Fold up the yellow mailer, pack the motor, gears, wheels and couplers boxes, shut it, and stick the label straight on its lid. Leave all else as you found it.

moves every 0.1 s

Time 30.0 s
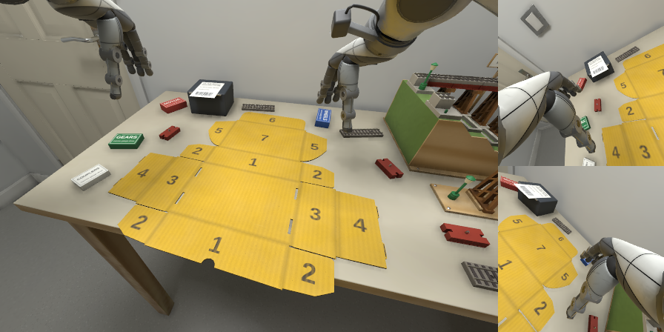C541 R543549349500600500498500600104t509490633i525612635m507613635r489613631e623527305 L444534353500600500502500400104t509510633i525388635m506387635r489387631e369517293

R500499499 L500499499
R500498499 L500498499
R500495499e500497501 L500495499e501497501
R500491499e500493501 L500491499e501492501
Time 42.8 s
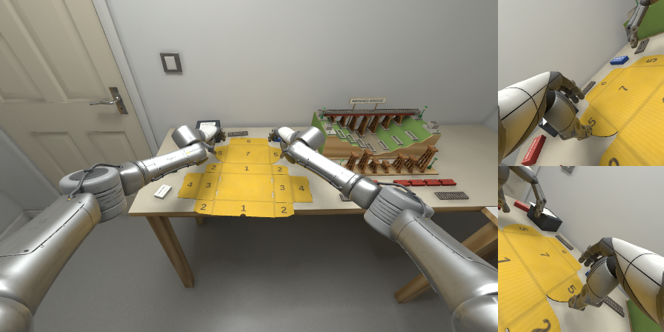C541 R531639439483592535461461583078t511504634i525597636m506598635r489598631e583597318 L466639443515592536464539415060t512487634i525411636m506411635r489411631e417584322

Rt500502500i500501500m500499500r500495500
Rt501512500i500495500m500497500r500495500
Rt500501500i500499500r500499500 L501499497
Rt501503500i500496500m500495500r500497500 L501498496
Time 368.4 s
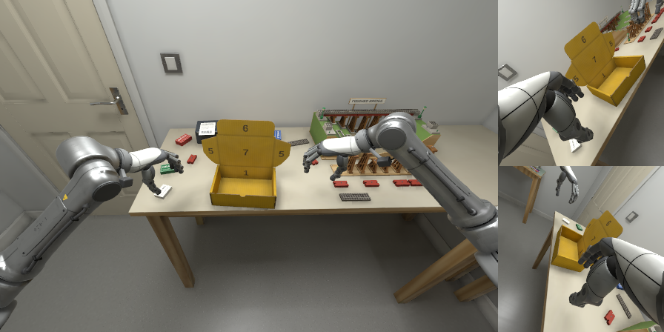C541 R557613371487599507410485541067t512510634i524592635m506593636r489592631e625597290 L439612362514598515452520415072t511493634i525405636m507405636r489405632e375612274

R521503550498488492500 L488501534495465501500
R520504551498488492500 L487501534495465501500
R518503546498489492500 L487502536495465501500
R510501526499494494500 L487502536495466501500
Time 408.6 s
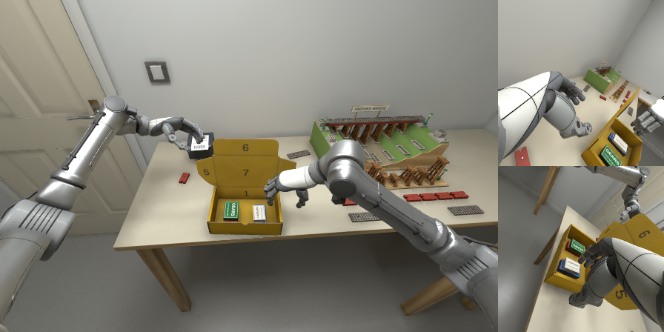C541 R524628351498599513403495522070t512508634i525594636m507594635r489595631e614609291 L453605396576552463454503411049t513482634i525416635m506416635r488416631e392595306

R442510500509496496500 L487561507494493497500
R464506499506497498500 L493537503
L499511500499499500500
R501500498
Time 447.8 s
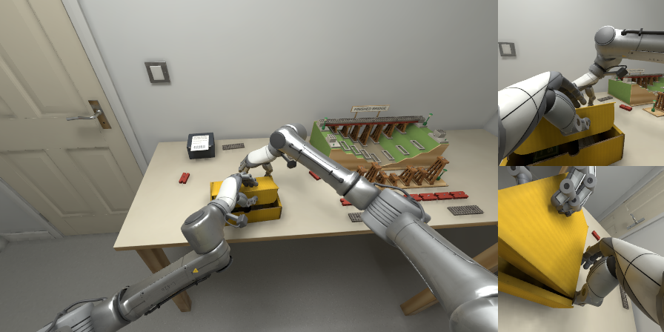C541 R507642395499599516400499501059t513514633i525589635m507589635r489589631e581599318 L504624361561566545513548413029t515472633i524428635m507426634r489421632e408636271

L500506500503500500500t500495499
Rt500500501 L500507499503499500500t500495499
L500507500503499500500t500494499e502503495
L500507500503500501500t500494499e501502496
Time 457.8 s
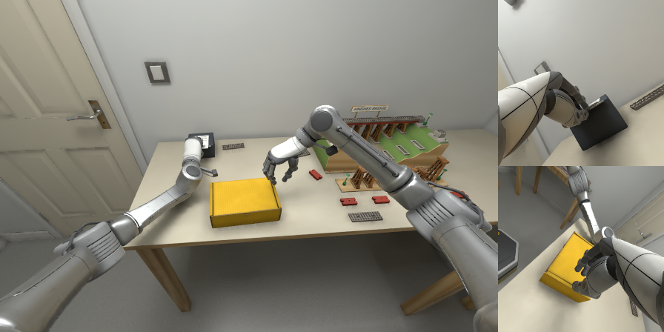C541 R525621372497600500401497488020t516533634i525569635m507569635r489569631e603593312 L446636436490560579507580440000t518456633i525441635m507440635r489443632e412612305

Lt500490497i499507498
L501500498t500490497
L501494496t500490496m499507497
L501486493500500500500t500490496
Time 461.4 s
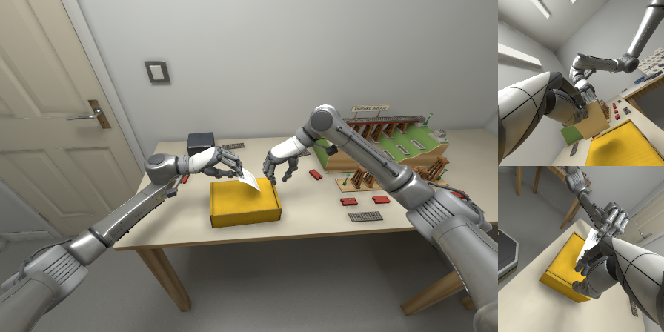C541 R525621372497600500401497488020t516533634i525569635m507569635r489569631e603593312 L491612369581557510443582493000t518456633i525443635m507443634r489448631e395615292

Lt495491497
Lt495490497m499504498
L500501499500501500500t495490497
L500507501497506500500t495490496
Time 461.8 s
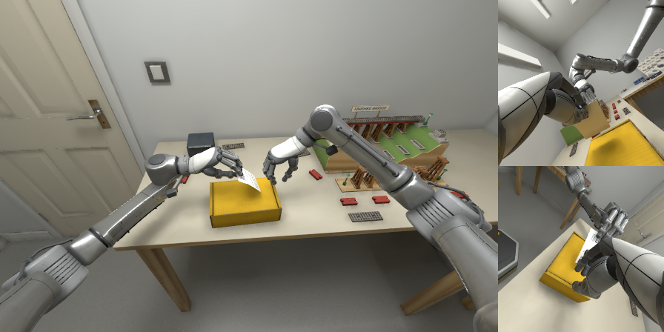C541 R525621372497600500401497488020t516533634i525569635m507569635r489569631e603593312 L491612369581557510443582493000t518456634i525443635m506443634r489448631e395615292

R499499498 L501514502493511500500t495490496
R494502498 L502516502493511500500t495490496
R487506498 L501516502495509499500t495490496
R473512495 L494516500497505500500t495490496
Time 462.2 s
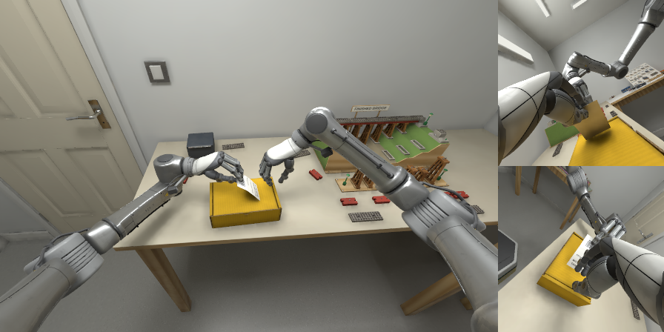C541 R520623371497600500401497488020t516533634i525569635m507569635r489569631e601594312 L491620370582556491443582495000t518456633i525443635m506443634r489448631e401613298

R462518493 L489516497t495490496
R463520494 L488517496t495490496
R472520495 L490516497t495490496
R483520496 L493516498t495490496
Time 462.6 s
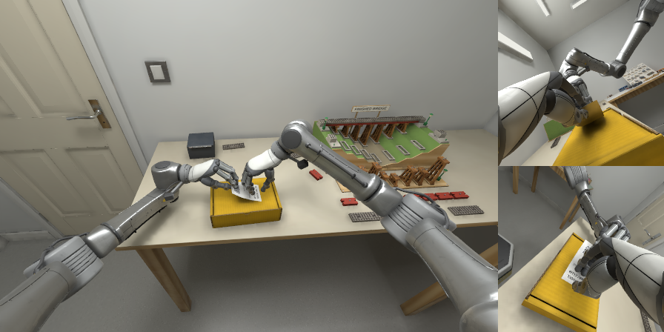C541 R508631369498600500401498488020t516533634i525569635m507569635r489569631e592599314 L487626369582557490443582494000t518456633i525443635m506444634r489448631e402615297

R491517497 L496516499t496493498i499503499m500503499
R497510499 L499509499t499498499i500501499m500501499
Lt500501500i500499500m500499500
R500502499 L500500499r500499500
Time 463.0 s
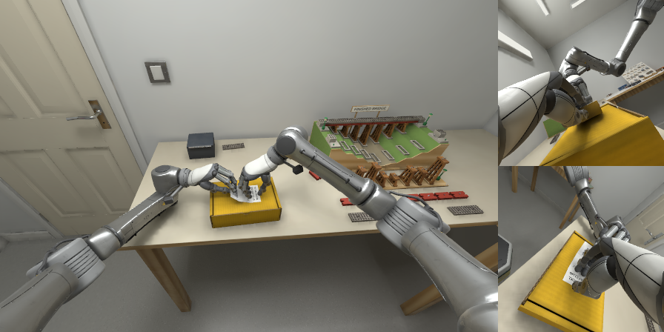C541 R505635369497600500401497488019t516533634i525568635m507568635r489569631e590601314 L486631369582557490443582494000t517457633i525443634m506443634r489448631e402616297

L500500499t500501500i500499500m500499500r500498500
Lt500501500i500499500m500498500
Rm500502501 Lt499503500i500497500m500496500r500496500
Rt500500501 Lt499507500i500493500m500493500r500492500
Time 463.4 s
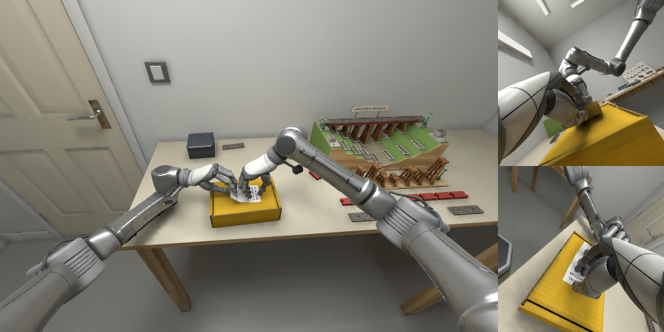C541 R504635369497600500401497488019t516532634i525568635m506568635r489569631e590601314 L485631369582557490443582494003t517459633i525440635m506440634r489445631e402616297

Lt498509501i500493501m500493501r500491500
Lt498509501r500490501
L498499499t499507501r500493501
L491499498t499505500i500499500
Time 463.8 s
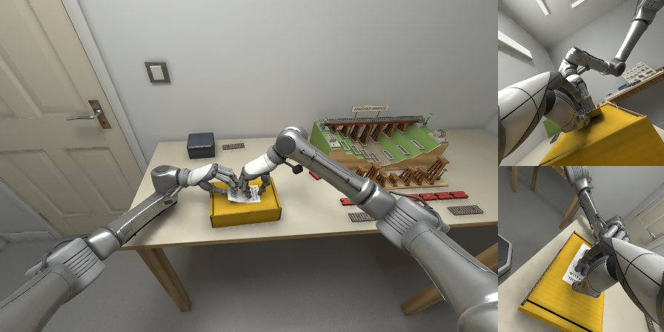C541 R504635369498600500401498488020t516533635i525569635m507569636r489569631e590601314 L485631369582557490442582494018t515469634i525434636m506434635r489434631e402616297

L483499497r500498500
L479499497t500501500
Rm500499499 L481499497t500499500m501499500
Rt500498500 L488499498t500498500
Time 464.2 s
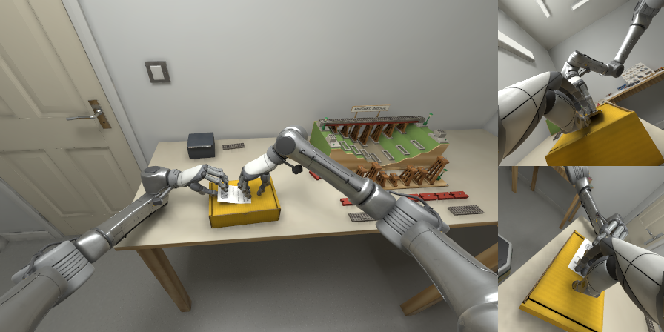C541 R504635369498600500401498488019t516534635i525569635m507569635r489569631e590601314 L477631368582557490443582494020t515470634i525434635m506434635r489433631e398615295

Lt500497500
L500499499t500497500
Rt500498500 Lt500497500
Rt500497500
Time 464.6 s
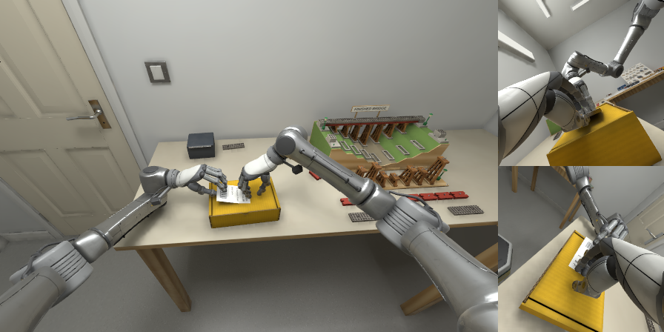C541 R504635369498600500401498488019t516534634i525569635m507569635r489569631e590601314 L476631368582557490443582494017t516467634i525434635m507433635r489433631e397615295

hold
L501499499
Rt499497501
hold
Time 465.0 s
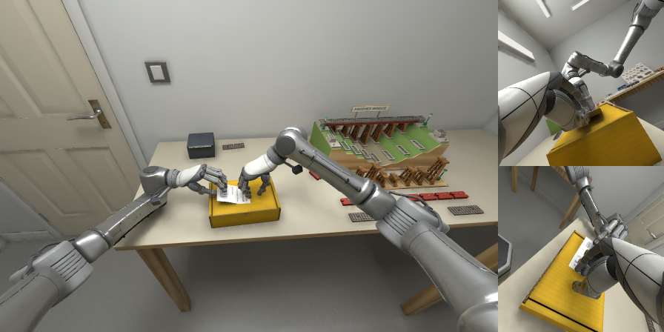C541 R504635369498600500401498488019t516533634i525569635m507569635r489569631e590601314 L476631368582557490443582494016t516466634i525434635m507433635r489433631e397615295

L501499499
Rt499496501
hold
hold
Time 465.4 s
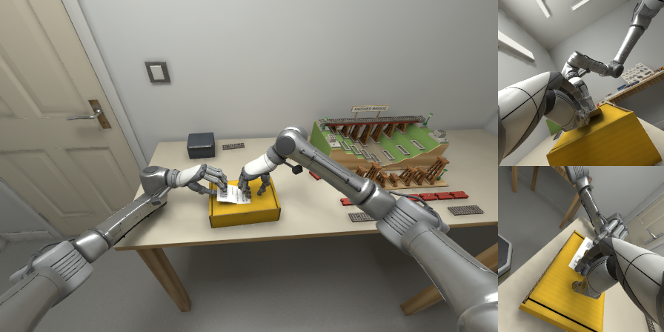C541 R504635369498600500401498488019t516533634i525569635m507569635r489569631e590601314 L476631368582557490443582494016t516466634i525434635m507433635r489433631e397615295

R494498499t500501501i500497500m500498501r500497500
R486495498500499500500t500503500i500496500m500496500r500496500
R480495497t500502500i500499500m500501500
R480498496t501509498i499496499m500498499 Lt500499499
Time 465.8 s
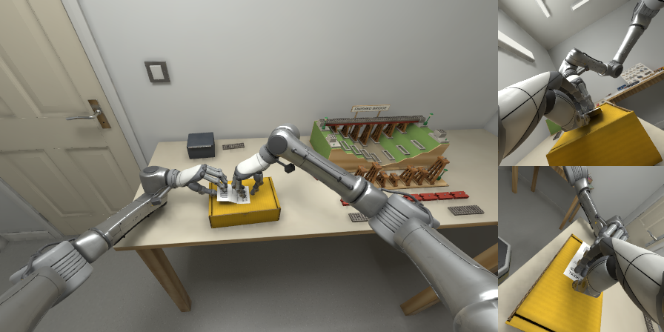C541 R499634369498600500401498487015t516535634i525566635m506566635r489565631e586601315 L476631368582557490443582494016t516466634i525434635m507433635r489433631e397615294

R486503496t500501500i500499500m500499500
R493507498t500504499i500498500m500499500
R498506498t501510496i499494498m500497499
Rt501513496i499494498m500498500
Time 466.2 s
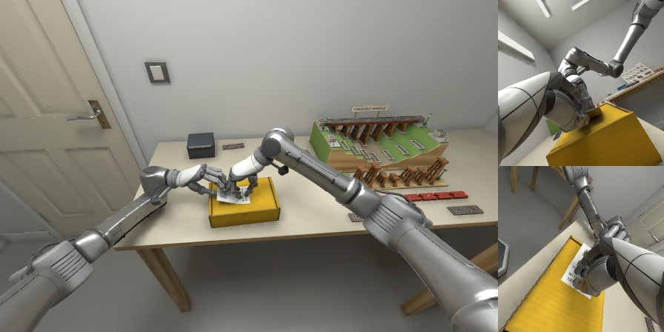C541 R494635368497600500401497487004t517542632i524561634m506563634r489565631e583602316 L476631368582557490443582494015t516465634i525434635m507435634r489433631e397615295

Rt501512496 Lm500499501
Rt500507498i500496499m500499500 Lt500501501m499498502
Rt498489503i501506502m500503502 Lm499497502
Rt498489504m500505503
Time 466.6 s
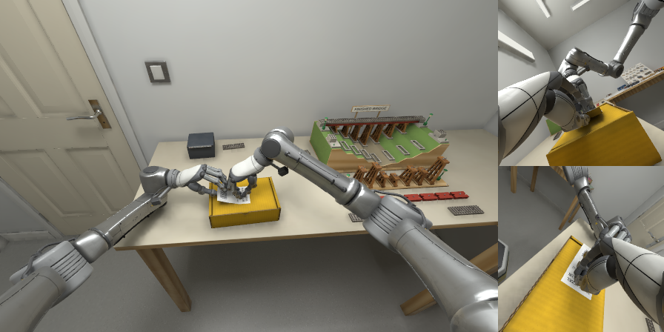C541 R494636368497600500401497487000t518546631i524559633m506561633r489565631e583602316 L476631368582557490443582494016t516466634i525434635m506435635r489433631e397615294

L498499498
Rt498491503i501506502m500506503 L496499498m500497501
Rt498490503 L496499499m501497501
Rt498489503m500505503
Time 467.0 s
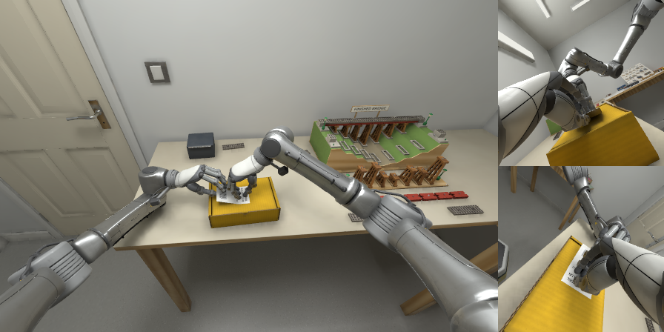C541 R494635368497600500401497487006t517542633i525564635m506563635r489565631e583602316 L475631368582557490443582494018t516467635i525434635m506432636r489433631e397615294

Rt498488503m500505503 Lm501499500
Rt498488502i500503501
Rt498488502i500502501m501506502 Lt500499499m500501499
R500500499500500500500t498487502 L500499499
hold
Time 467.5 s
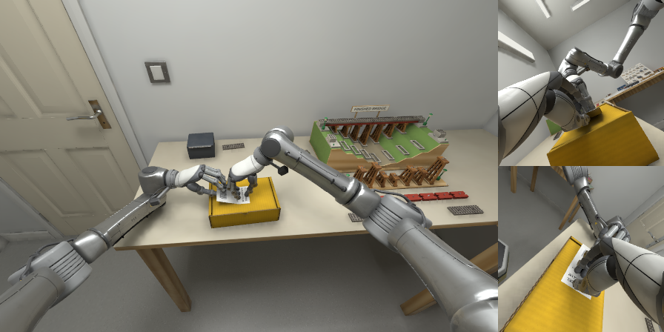C541 R494635368497600500401497487012t516537634i525565636m506565635r489565631e583602316 L475631368582557490443582494017t516466634i525434635m507432636r489433631e397615294

Lm500501500
Ri500501500 L500499499
Rt499496501m500502501
R502501500t500498501i500498499
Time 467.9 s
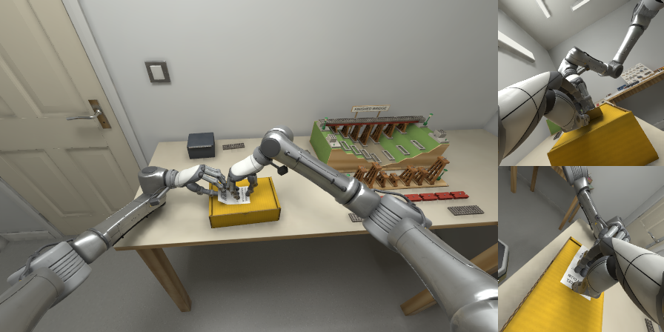C541 R494635368497600500401498487020t515531635i525567636m507567636r489565631e583602316 L475631368582557490443582494016t516466634i525434635m507434635r489433631e397615294

R503503500t500499501m499500500
R504506500t500500501 L500499500
R504508500t500500501m499499500 L499499500
R503508500499500500500t500500501m500498499
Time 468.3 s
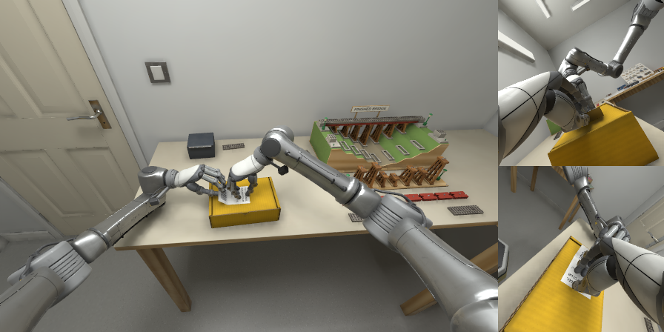C541 R494635369498600501401498487016t516534635i525565635m506567636r489565631e583602317 L475631368582557490443582494016t516466634i525434635m507434635r489433631e397614295

Rt500499500m500498499
R502508499t500499500m500498499
hold
hold
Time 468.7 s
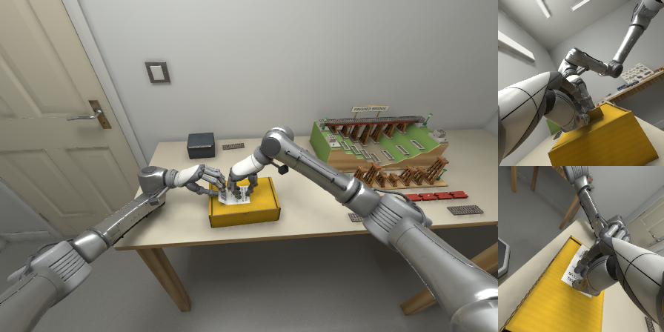C541 R495635369498600500401498487013t516536635i525565635m506565635r489565631e583601317 L475631368582557490443582494016t516466634i525434635m507434635r489433631e397614295

L497499499
L493500498
Rt500499500 L491499498
L490498498
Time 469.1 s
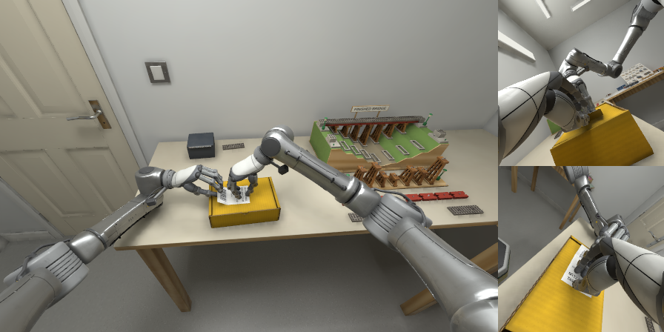C541 R495635369498600500401498487013t516536635i525565635m506565635r489565631e583601317 L473631368582557490442582494016t516466634i525434635m507434635r489433631e395614294

L488498498
L488498498
L492498498
hold
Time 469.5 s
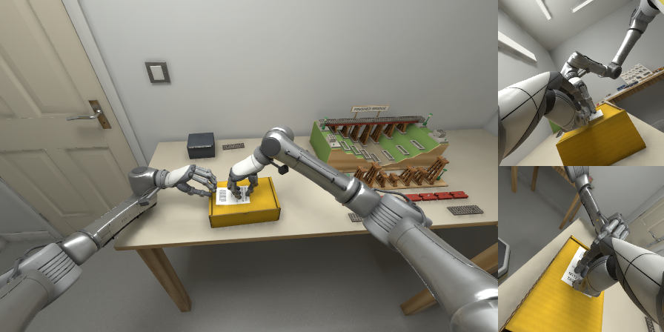C541 R495635369498600500401498487013t516536634i525565635m506565635r489565631e583601317 L468630367582557490443582494016t516466634i525434635m507434635r489433631e393613293

hold
L501499500
hold
hold
R498505498t500500501 L482492497t499504500i500495500m500495500r500496500
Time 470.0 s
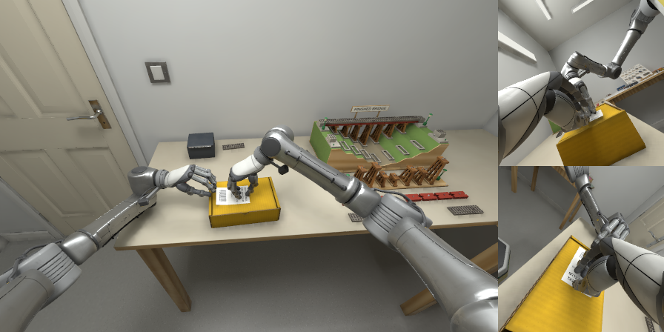C541 R495635369498600500401498487013t516536634i525565635m506565635r489565631e583601317 L467630367582557490443582494016t516466634i525434635m507434635r489433631e393613293

R494504497 L465485495500499500500t500502500i500497500m500497500r500497500
R490504497t500501500 L462480495500493500500t499505500i500494500m500494500r500494500
R488505497t501504499 L467477496500487500500t499507500i500493500m500493500r500493500
R488506497t501507498 L469476497500485500500t499509500i500491500m500492500r500491500
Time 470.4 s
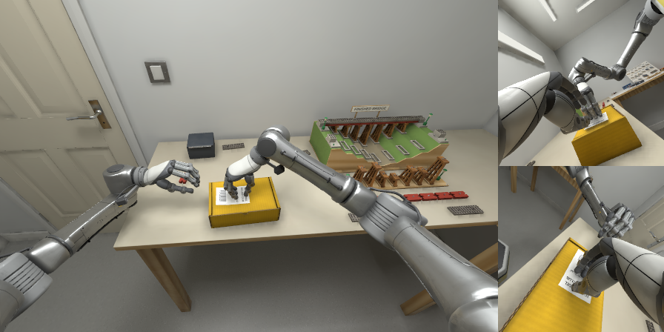C541 R492635368499600500401499487019t515530636i525565635m506565635r489565631e580601317 L454623366582557496443581490024t515469634i525429635m507429635r489428631e381610284

R490506497t502509498 L471476498500484499500t500501500i500499500m500499500r500499500
R495506498t502510498 L472474498500484499500t500502500i500499500m500499500r500499500
R498506498t502510498 L473471498500484499500t499503500i500497500m500497500r500497500
R495505498t502511498 L473467498500484500500t499508500i500492500m500492500r500492500
